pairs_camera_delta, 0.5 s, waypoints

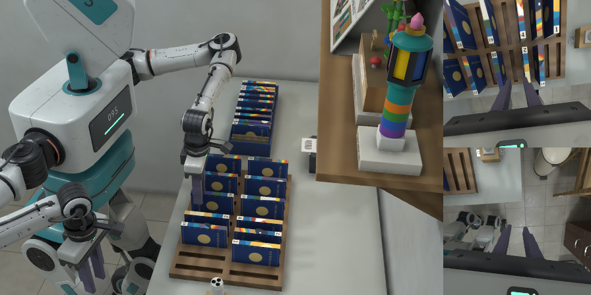R -296 312 1244, 1 79 62, -36 58 -73, 32. L -64 137 1531, 1 78 63, -16 62 -77, 32. Base. Camera 1191, -1 -79 -62

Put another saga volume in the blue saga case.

R: position x=+0 y=+0 z=+0 rotation rx=+0.1 ry=+0.0 rz=+0.0 | L: position x=-22 y=+59 z=-48 rotation rx=-0.7 ry=+0.1 rz=-0.1 | base forward=+0 left=+0 turn_left=+0.0
